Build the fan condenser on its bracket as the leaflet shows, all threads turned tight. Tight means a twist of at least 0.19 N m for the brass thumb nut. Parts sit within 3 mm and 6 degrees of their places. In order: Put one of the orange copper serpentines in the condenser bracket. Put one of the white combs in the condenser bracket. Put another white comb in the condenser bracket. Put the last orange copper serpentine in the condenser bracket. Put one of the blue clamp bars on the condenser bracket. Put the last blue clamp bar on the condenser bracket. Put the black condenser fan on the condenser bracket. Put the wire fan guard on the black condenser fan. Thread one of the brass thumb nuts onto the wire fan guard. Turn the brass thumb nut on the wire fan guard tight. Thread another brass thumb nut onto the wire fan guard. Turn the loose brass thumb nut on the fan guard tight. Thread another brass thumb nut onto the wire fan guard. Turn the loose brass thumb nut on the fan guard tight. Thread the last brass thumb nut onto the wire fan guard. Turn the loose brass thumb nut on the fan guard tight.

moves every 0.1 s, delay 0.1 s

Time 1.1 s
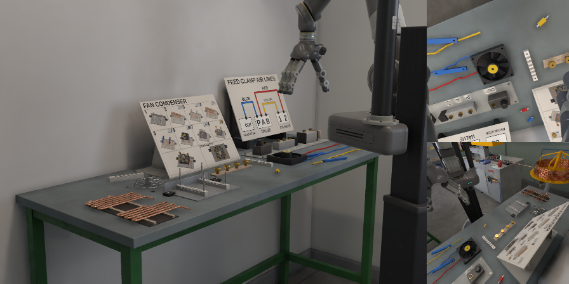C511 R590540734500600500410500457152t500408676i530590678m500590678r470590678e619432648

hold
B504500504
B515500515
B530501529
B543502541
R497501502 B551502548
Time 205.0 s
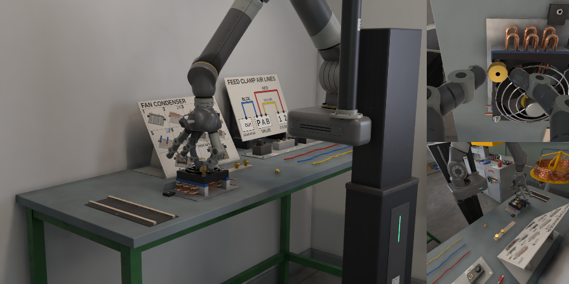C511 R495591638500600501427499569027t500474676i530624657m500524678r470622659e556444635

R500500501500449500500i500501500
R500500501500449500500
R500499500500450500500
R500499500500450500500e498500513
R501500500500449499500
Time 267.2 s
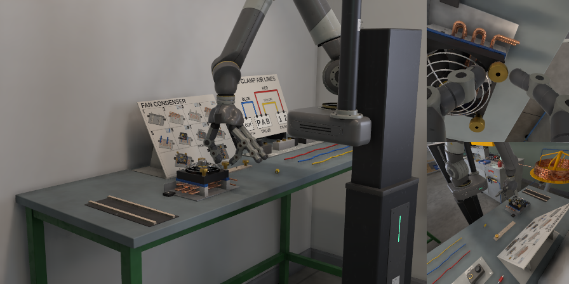C511 R512591657500600500593500465027t500474676i530623659m500524678r470625657e563438670

hold
hold
R500501500t500505500i500502498m500497501
R500503499t500506500m500496501
Rm500495500
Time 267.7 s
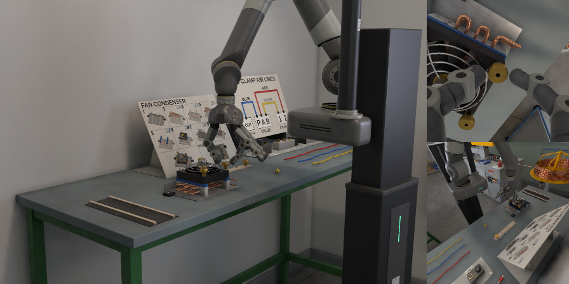C511 R512591657500600500596500472026t500474676i530623659m500524678r470625657e562438671

Rt500501500m500498500
Rt500503499i500502498m500494498r500498502
R501500501500504500500t500504498i500498502m500492497r500495505
R500501501500522500500t500506498i500495504m500492497r500493506
R500500500500542500500i500495504r500492506
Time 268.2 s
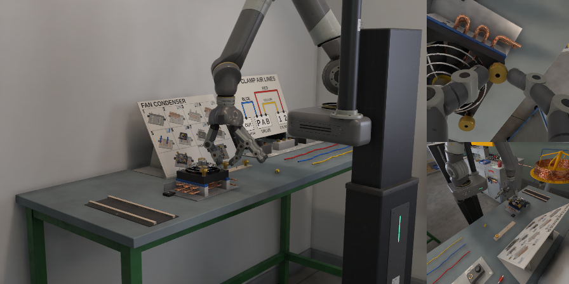C511 R512592657500600500595500470019t500478676i530621660m500520678r470623658e562439671

R500500500500550500500i500495503r500492506
R500500500500551500500i500498501r500492506e500498484
R500500500500551500500r500492505
R500500500500551500500i500503498r500492505
R500500500500551500500
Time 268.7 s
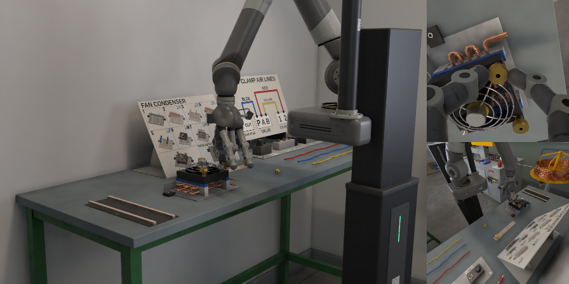C511 R512592657500600500543500410020t500478676i530610669m500521678r470613667e562438664

R500500500500551500500r500496502
R500500500500551500500
R500500500500551500500
R500500500500551500500e500501484
R500500500500551500500
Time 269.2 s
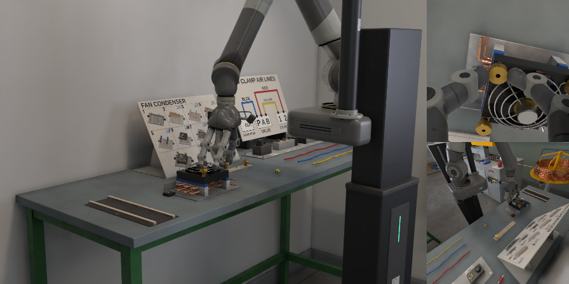C511 R512592657500600500447500415020t500478676i530613667m500521678r470605671e562438657

R500500500500551500500
R500500500500551500500
R500500500500551500500
R500500500500551500500
R500500500500551500500e501502482
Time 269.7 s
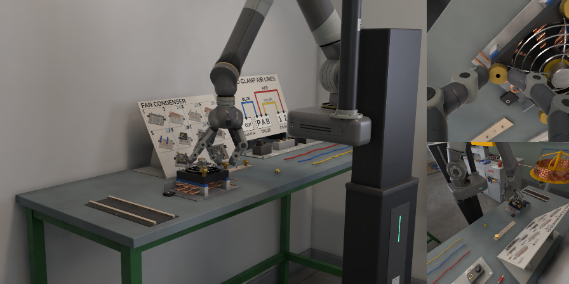C511 R512592657500600500400500509019t500478676i530613666m500521678r470604671e562438649

R500500500500551500500
R500500500500550500500
R500500500500550500500
R500500500500551500500
R500500500500551500500
